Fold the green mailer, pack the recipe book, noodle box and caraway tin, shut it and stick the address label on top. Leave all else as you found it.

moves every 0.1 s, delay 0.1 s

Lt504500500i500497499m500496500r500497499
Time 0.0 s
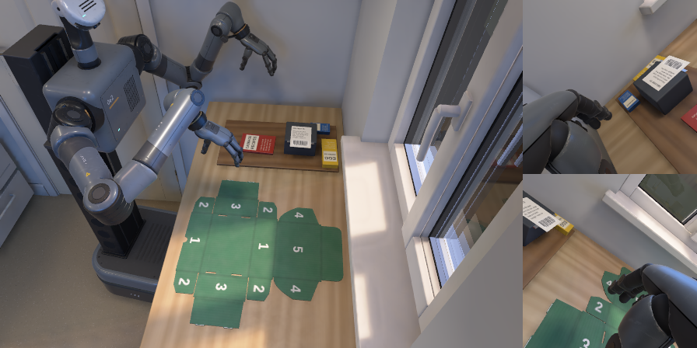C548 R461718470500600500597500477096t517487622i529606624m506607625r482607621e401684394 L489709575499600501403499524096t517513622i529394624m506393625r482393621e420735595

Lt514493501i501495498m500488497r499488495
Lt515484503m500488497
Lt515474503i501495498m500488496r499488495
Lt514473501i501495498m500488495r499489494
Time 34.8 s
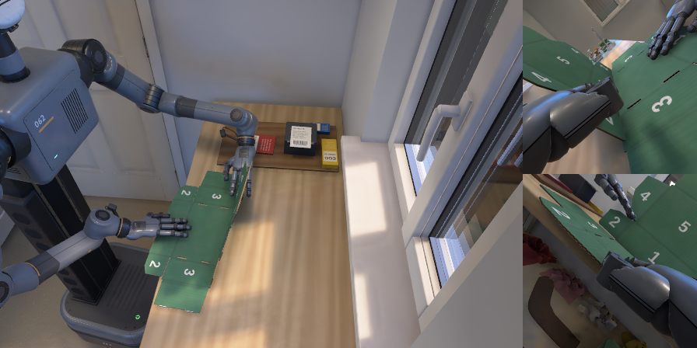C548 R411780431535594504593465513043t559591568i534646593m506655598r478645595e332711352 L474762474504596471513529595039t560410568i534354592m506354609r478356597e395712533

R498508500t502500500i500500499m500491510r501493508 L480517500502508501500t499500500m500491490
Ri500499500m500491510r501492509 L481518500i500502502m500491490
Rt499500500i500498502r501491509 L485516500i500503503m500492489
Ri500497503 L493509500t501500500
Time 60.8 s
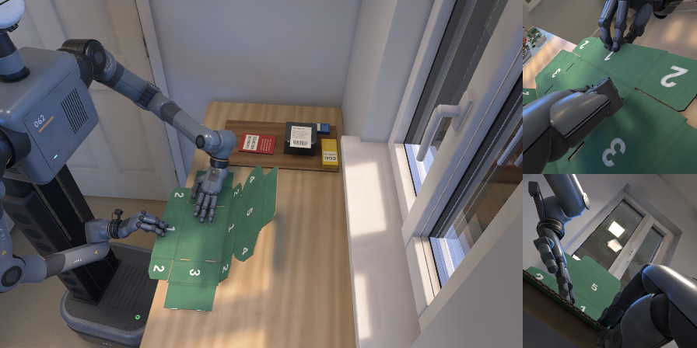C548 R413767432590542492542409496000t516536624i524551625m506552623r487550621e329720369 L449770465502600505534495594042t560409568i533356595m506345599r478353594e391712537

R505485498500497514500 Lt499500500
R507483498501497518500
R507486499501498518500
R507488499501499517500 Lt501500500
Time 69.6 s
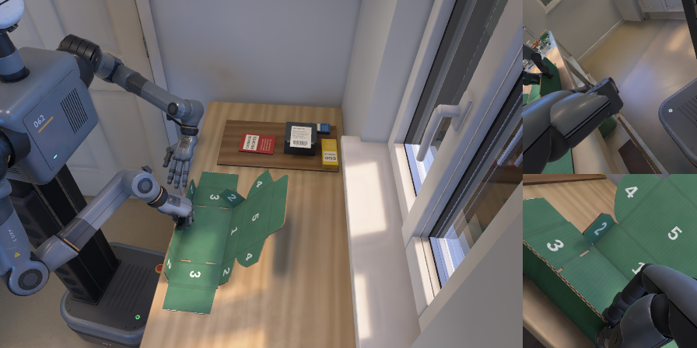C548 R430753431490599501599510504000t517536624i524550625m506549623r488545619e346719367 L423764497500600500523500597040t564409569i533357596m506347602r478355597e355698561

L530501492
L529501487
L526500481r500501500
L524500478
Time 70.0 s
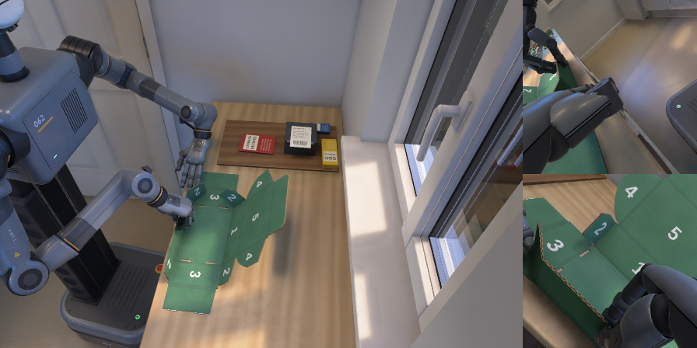C548 R430753431490600501599510504000t517536624i524550625m506549623r488545619e346719367 L435765492500600500524500597041t564409569i534355594m506347602r478356597e367703557

L523500477r500500499
L523500477r500498498
L517500474m500499498r500499500
L509501471m500497495
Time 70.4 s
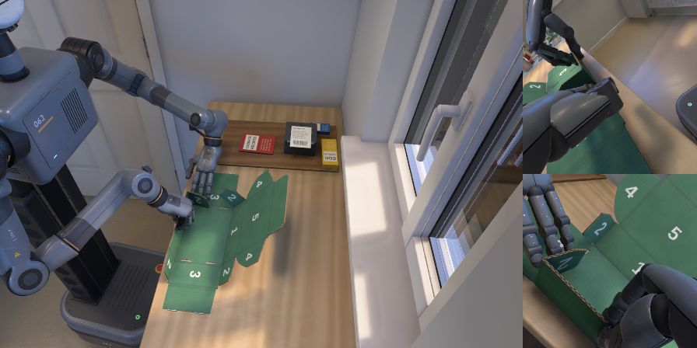C548 R430753431490599501599510504000t517536624i524550625m506549623r488545619e346719367 L444764482500600500523500597041t564409569i534355594m506348603r478356596e378707551

L498501470i500498497
L489500473i500497495m500499499
L498490483t501500500m500501502
L518477495i500497495e515499494
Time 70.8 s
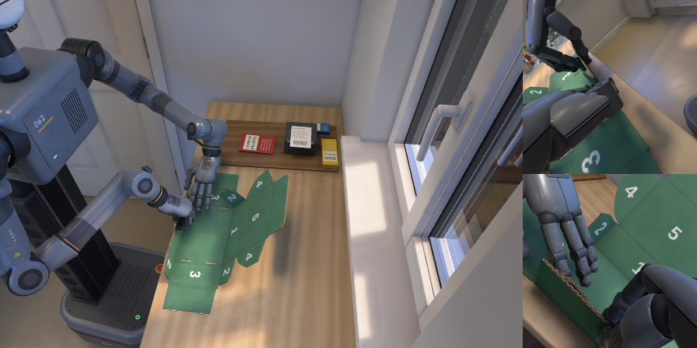C548 R430753431490599501599510504000t517536624i524550625m506549623r488545619e346719367 L443764470500600500523500597041t564409569i533356596m506346599r478356597e382710546

L522468508500499500500e514495501
L511465519499498500500e503491511
L498474531498497501500e485490519
L488488541497495501500
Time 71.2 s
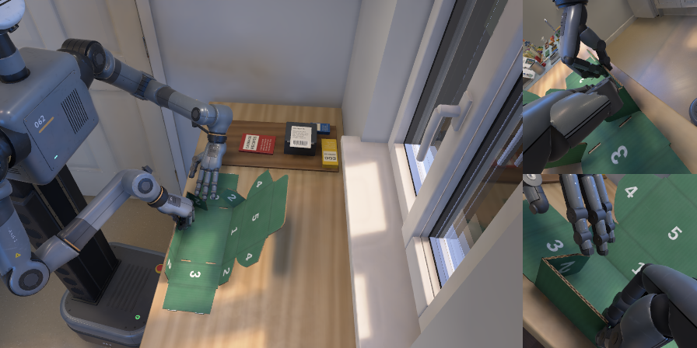C548 R430753431490599501599510504000t517536624i524550625m506549623r488545619e346719367 L449750475500600499521501598041t565409569i534355595m506347601r478356597e386708547

Ri499487494m500500501r500497498 L484498546497493501500i500498497
L483500548497493501500
L484500547497493501500
Rt504532485m500499499 L484500547497494501500
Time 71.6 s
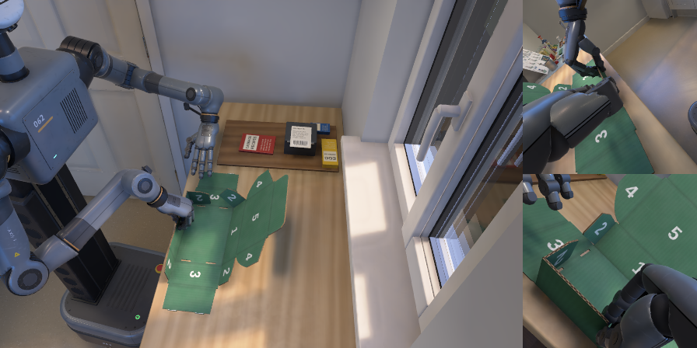C548 R430753431490599501599510504000t517536623i524551625m506550624r488545619e346719367 L442748496500600494511506599041t565409569i534355595m506347601r478356597e370703557

R500503499499500503500 L490506543496496501500
R500496499499500506500 L498514539494498501500
R502489499499501507500 L502519536493499501500
R503484499500501508500 L503520535493500501500
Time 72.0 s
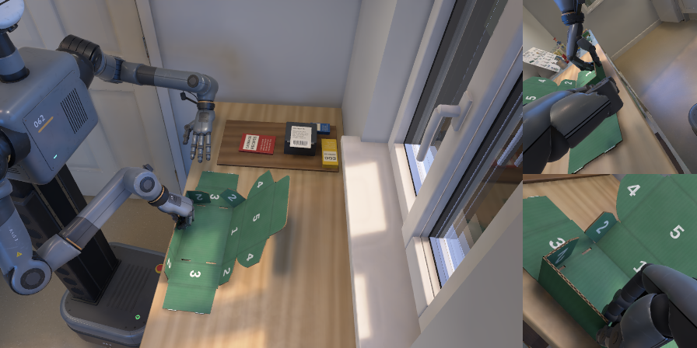C548 R429752431485599500599515505000t517538623i524553625m506551624r487546620e348719367 L438751514499599485506515599041t565409569i534355595m506347601r478356597e358700560

R505484499500500509500i499483493m500496498 L502522533494500500500
R508486499500500509500 L501525529494500500500
R511486499500500509500 L501531519496500501500
R513487499500500509500 L501536509
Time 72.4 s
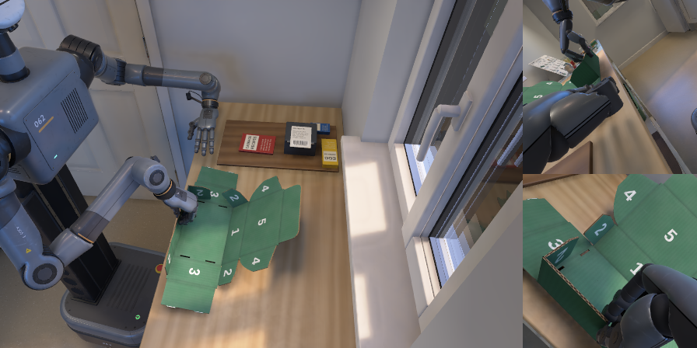C548 R432744430471596501596529505000t517538623i524553625m506551624r487546620e357718371 L439764527498597474505526597041t565409569i534355595m506347601r478356597e361702558

R511490499500500507500 L501531502500500500500
R507492499499500505500 L500522499i500498498
L499512498
Li500499499
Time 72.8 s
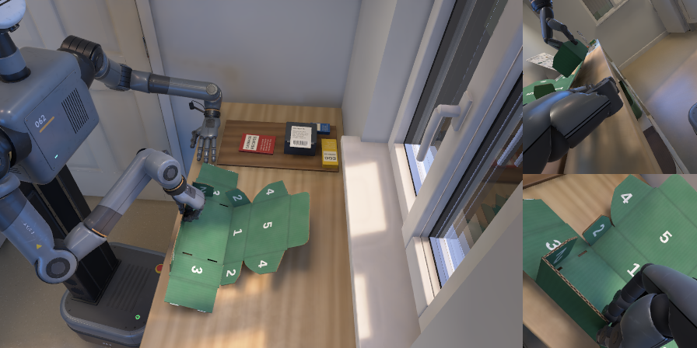C548 R435740430464593501593536505000t517538623i524552625m506551624r487547620e363717374 L439774527498596474505526596041t565409569i534355593m506347601r478356597e363705556

R500500500 Li500502502
hold
Li500500499
hold
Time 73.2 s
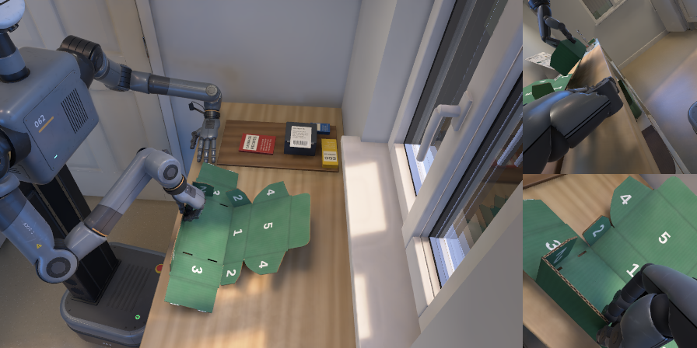C548 R435740430464593501593536505000t517538623i524552625m506551624r487547620e364717374 L439774527498597474505526596040t565409569i533358598m506347601r478356597e363705555

L500500501i500496495
L499499501
hold
Li500500499
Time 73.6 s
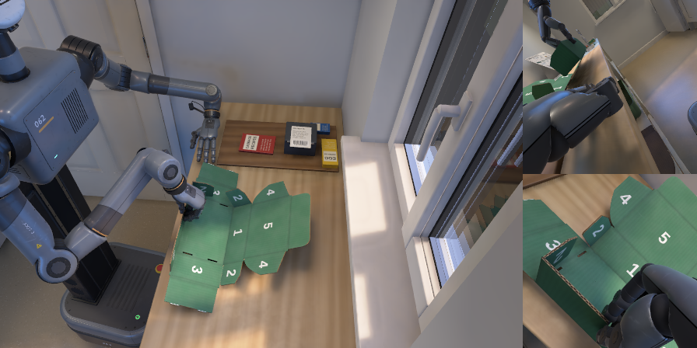C548 R435740430464593501593536505000t517538623i524552625m506551624r487547620e364717374 L439774528498597474505526596041t565409569i534355594m506347601r478356597e363705555

hold
Li500502502
L501500498i500502502
Rt503530486r500494497 L504500490500502500500
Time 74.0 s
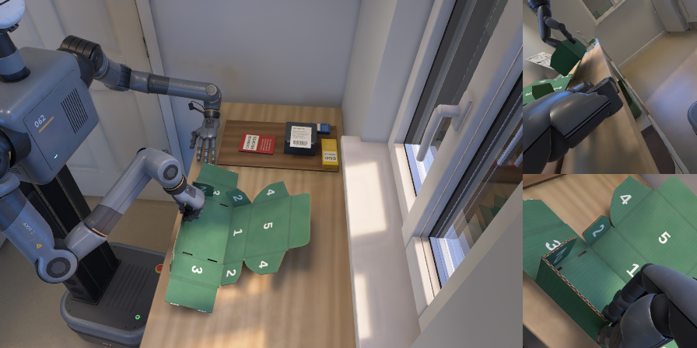C548 R435740430464593501593536505000t517538623i524552625m506551624r487547620e364717374 L439774528498597474505526596041t565409569i534356594m506347601r478356597e363705555

L508501483500503500500
L509501481500502500500i500500501
L508501481500502500500
L508501480500503500500
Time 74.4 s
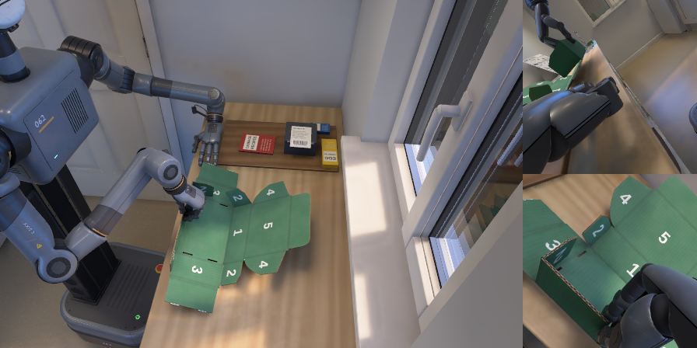C548 R435740430464593501593536505000t517537623i524552625m506551624r487546620e364717374 L442774521497597474508526596040t565409569i533357596m506347601r478356597e366706554

R498503500500500499500 L507501483
R492510500500502494500 L504499490500501500500
R486517501499503490500 L501497496i500500499
R483521501498502489500 L499496497r500500499
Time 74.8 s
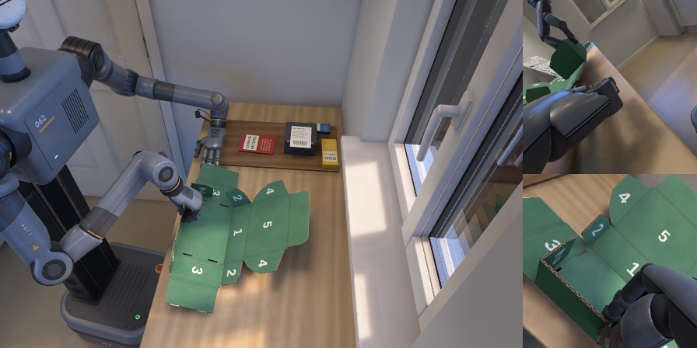C548 R434743430470595502595530503000t517537623i524552625m506551624r487547620e360718373 L445774515497597475511526596040t565409569i533357597m506347601r478356597e369708552

R485521501499502489500i499485494r500494496 L499497498i500500499r500499498
R488522501499503489500 L500497498r500500499
R490521500499502491500 L501493497i500500501
R494515500 L501480494503500500500r500500501
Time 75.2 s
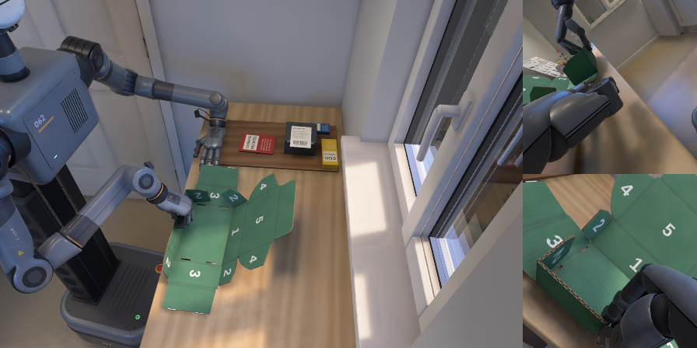C548 R428752431487599501599513499000t517537623i524552625m506551624r487547619e348719369 L444773514497597475511525596040t565409569i533357596m506347602r478356596e369708552

R499508500e499499497 L500468491505500499500m500499499
R502508499e503499498 L500464486504500499500m500498498
R504508499e503500500 L500466482503500500500i500499499m500498497
R505509499e503501501 L499470478503500500500m500498497
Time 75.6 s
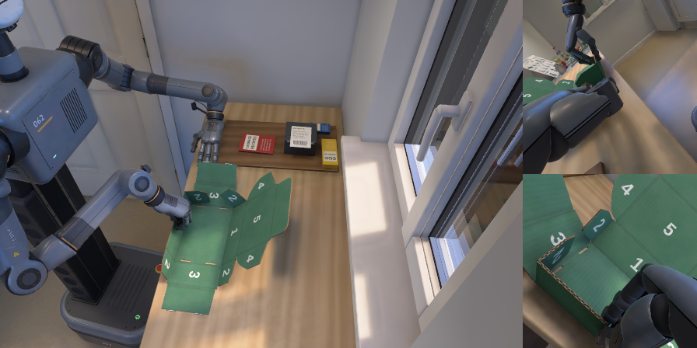C548 R428753431490600501600510498000t517537623i524551625m506550624r487546619e345719367 L444759509498598481512519597040t565409569i533357597m506347602r478355597e367705555

R505509499t504529488i498481492m500495497r500500501 L499472475503500500500m500497496
R505509499 L498475471502500500500i500499498m500497496
R506509499 L498479468502500500500
R506509498 L498483466503500500500i500498498m500498498
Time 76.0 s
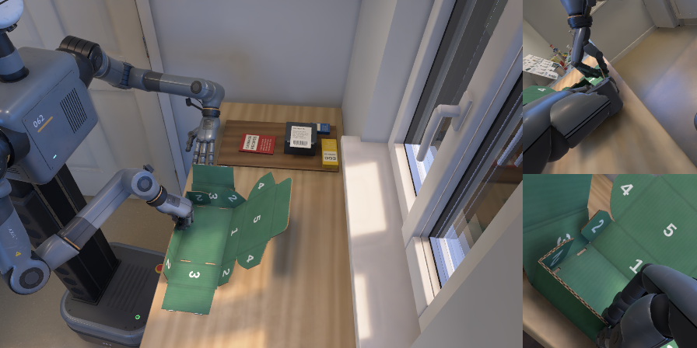C548 R430753431490599501599510498000t516535624i524549624m506549623r487546620e347719368 L442747498499599486511514598041t565409569i533357596m506346600r478356597e367703557

R506509498t504531486r500498499 L500489475i500497495m500500501
L504501506i500497496m500503504
L507511534498500501500i500502502m500504505
L507514546497498501500m500504505
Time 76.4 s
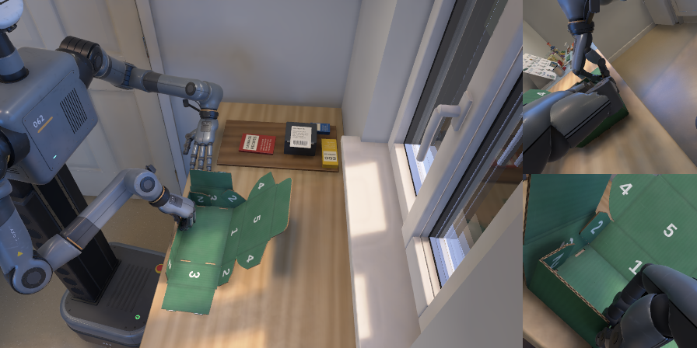C548 R431754430489599501599511498000t516535624i524549624m506548622r487546620e348719368 L442745495499599489511512599041t565409569i534354592m506347602r478356597e369704556

L507512548498496500500m500502501
L506510547500494500500m500498498
L504508541501494501500m500497496
L503505523
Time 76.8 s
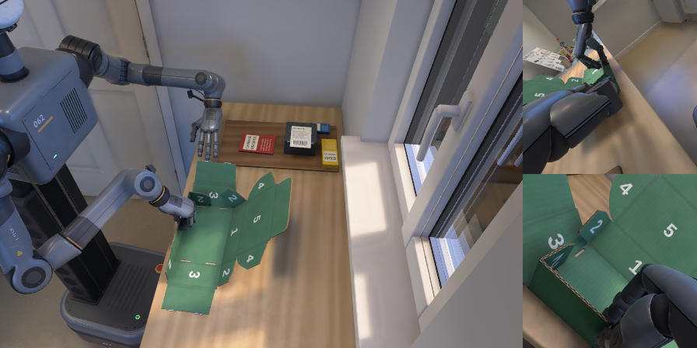C548 R431754430489599501599511498000t516535624i524549624m506548622r487546620e348719368 L445749515500599486505514599039t565409569i533357596m506348603r478356597e364701559

Lm500497496
Lm500496495
L502500499500500500500m500496495
Lm500496495
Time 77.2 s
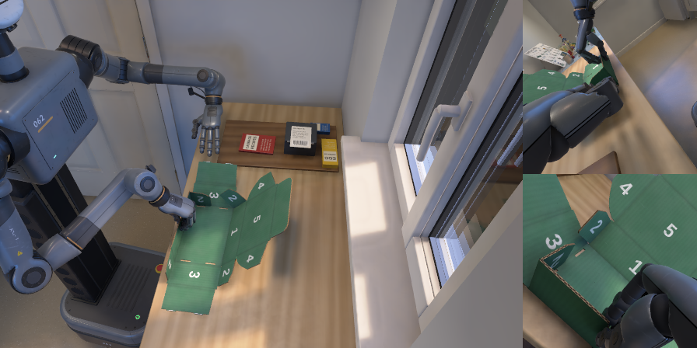C548 R431754430489599501599511498000t516535624i524549624m506548622r487546620e348719368 L445750519499599486503514599040t565409569i533357596m506347602r478356597e363700560

L504501499498497502500t508510508i497525520m500527520r504537522
L513499499493487508500t512529525i495548528m500560525r505553524
L522497499487478514500t500553542i496539522m500549519r504542517
L524497499485474516500t469572548i498518510r501512504
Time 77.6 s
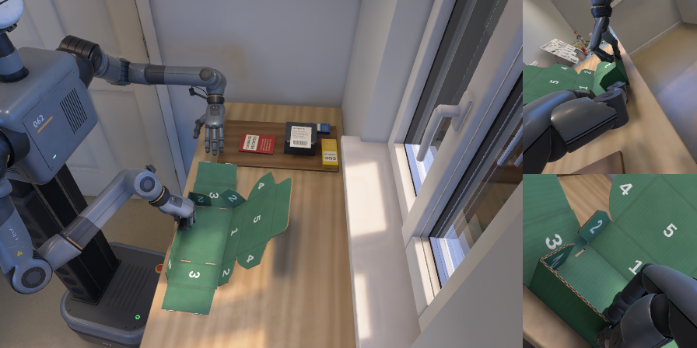C548 R431754430490599501599511498000t516535624i524549624m506548622r487546620e348719368 L448749518494597478489521597020t575426584i530390620m506387625r482396620e364701559

L524498498485474516500t447575531i500498502m500497499r499492501
L523499495485474516500t455553512r499491500
L522500490485474516500t470529498i500498499
L521502485485474516500r500498500
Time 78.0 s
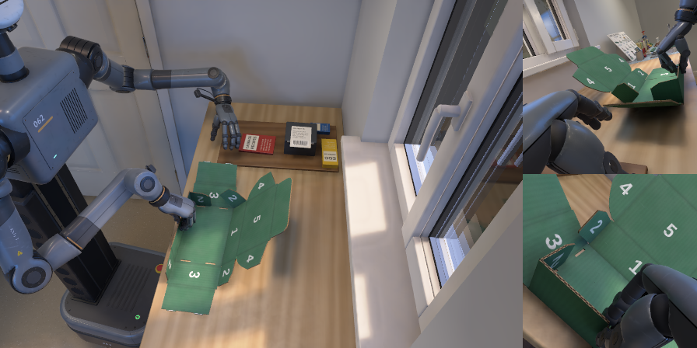C548 R431754430489599501599511498000t516535624i524549624m506548622r488546620e348719368 L457748516484586452446533577094t527506624i529395624m506394625r482394621e368706554

L520504481485474516500t493505498r500499500
L519506477485474516500
L518507474485473516500t498501500
L518507473485474515500
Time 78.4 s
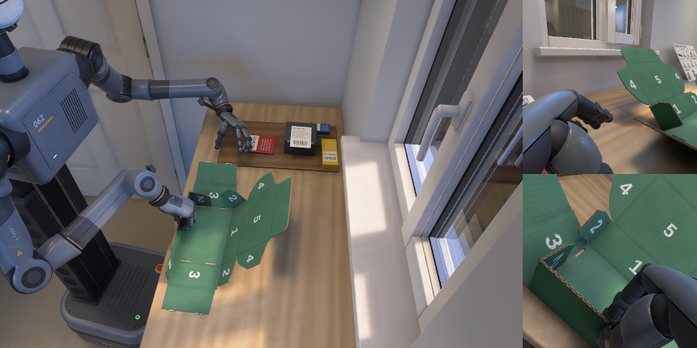C548 R431754430489599501599511498000t516535624i524549624m506548622r487546620e348719368 L466749505490566426411527536096t518513622i529398625m506393625r482393621e364713546

L517506475486476514500
L512505480490482511500
L508503487494488507500
hold
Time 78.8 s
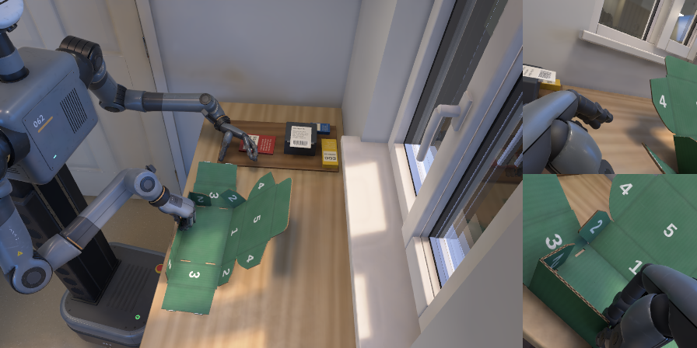C548 R431754430489599501599511498000t516535624i524549624m506548622r487546620e348719368 L471750496501554416401515508096t517513622i529398625m506393625r482393621e360716540

L502502498
L502502500500500500500
hold
L503502496500500501500
